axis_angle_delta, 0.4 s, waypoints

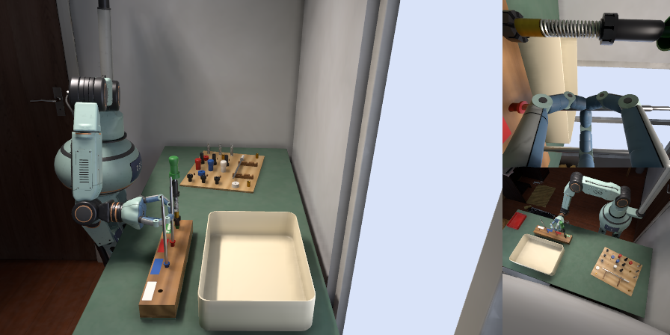R 335 -501 160, 100 2 -2, 3 -47 88, 2, tips 0 -7 132, 5 3 132, -13 7 132. Base. Camera 528 -1519 776, 3 91 -41, 100 -2 3

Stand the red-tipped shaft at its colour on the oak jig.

position: 0.0 0.1 -1.0; rotation: 0.88 0.16 0.45 0.1; gripper: 0.0; thumb: 0.0 0.9 -0.7; index: -1.3 -0.7 -1.1; middle: 1.3 -0.7 -0.9
